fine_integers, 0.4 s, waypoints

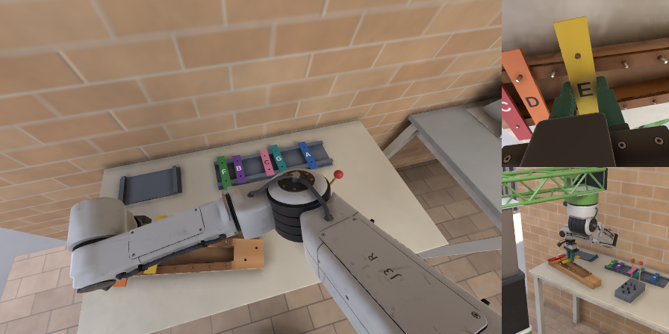R 579 464 866, 0 0 -100, 7 -100 0, 29. Base. Camera 509 199 1423, 51 3 -86, 5 -100 0
57881,46377,86563,31367,1085,-19,2891,0,0,0

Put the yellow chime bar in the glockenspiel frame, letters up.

55130,50005,86188,31432,1018,-7,0,-1,-25,1
